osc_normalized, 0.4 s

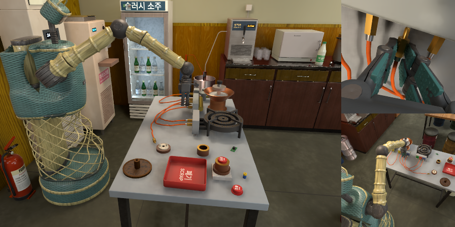R 918 -232 858, -3 1 -100, -16 -99 0, 15. Camera 749 -1650 1448, 5 90 -43, 100 -5 0

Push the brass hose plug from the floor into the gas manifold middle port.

[0.091, -0.015, 0.000, 0.000, 0.000, 0.000, 0.99]
